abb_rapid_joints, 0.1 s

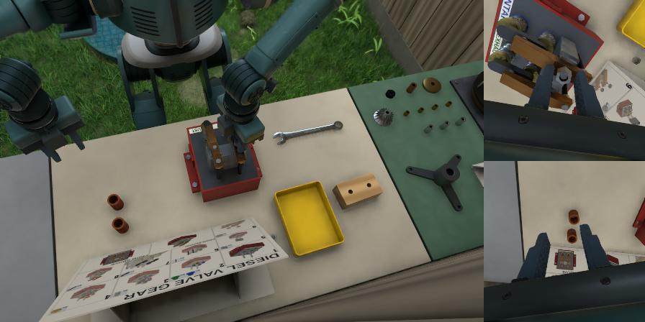R joints 92 67 -72 124 -78 106 -141, 356 -274 239, 0 -1 -100, -33 94 -1, 40. L joints 133 17 -131 110 -54 58 172, 399 74 190, 1 -1 -100, 96 27 0, 27. Torso joints 396. Base. Camera 754 -57 881, -40 17 -90, 28 96 5
T_ROB_R: MoveAbsJ [92.0,67.1,-72.3,123.5,-78.5,106.0,-141.1], vmax, fine, tool0;
T_ROB_R: g_MoveTo 39.7;
T_ROB_L: MoveAbsJ [133.1,17.4,-131.2,109.9,-54.0,57.6,172.2], vmax, fine, tool0;
T_ROB_L: g_MoveTo 26.9;
Set_torso [396.5];
Set_base [0.0,0.0,0.0];

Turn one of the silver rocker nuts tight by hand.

T_ROB_L: MoveAbsJ [133.0,17.5,-131.2,109.8,-54.0,57.7,172.2], vmax, fine, tool0;
T_ROB_L: g_MoveTo 8.0;
